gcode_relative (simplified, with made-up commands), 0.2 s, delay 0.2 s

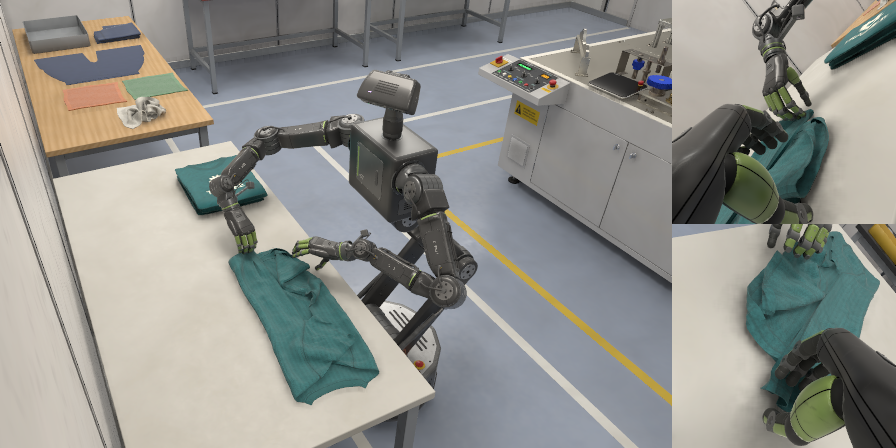R 495 -136 28, 1 0 -100, -23 97 -1, 32, tips 15 23 124, 21 70 125, 4 70 125, -13 71 122, -28 73 109. L 348 49 49, 39 -41 -83, -56 61 -56, 70, tips 15 -4 125, 21 -89 125, 4 -90 125, -13 -90 121, -27 -91 108. Base. Camera 988 1419 1274, -39 -72 -58, -89 46 2

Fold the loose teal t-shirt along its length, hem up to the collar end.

T1 G91 G1 X0.0 Y0.0 Z0.0 A0.0 B0.0 C0.0 S32.2
T2 G91 G1 X0.0 Y0.0 Z0.0 A0.0 B0.0 C0.0 S70.6
